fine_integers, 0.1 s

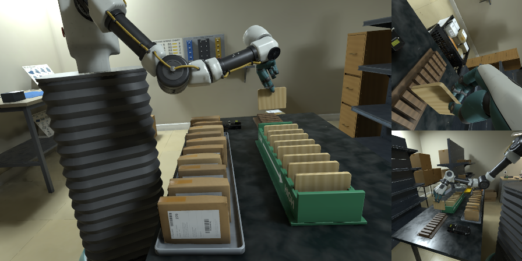R 589 -267 927, 39 -17 -91, 44 90 2, 3, tips 15 38 124, 24 56 125, 6 56 125, -10 42 56, -22 42 51. Base. Camera -19 -1054 1093, 32 89 -31, 93 -36 -9
58869,-26714,92697,6137,26401,-1137,327,1471,3765,12391,2410,5584,12544,607,5600,12520,-1011,4237,5570,-2174,4169,5076,0,0,0

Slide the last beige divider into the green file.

56029,-31621,93404,6143,26419,-1138,0,1675,5078,11976,2267,4924,12314,567,4984,12221,-1030,4262,5560,-2116,4124,5151,3,4,2
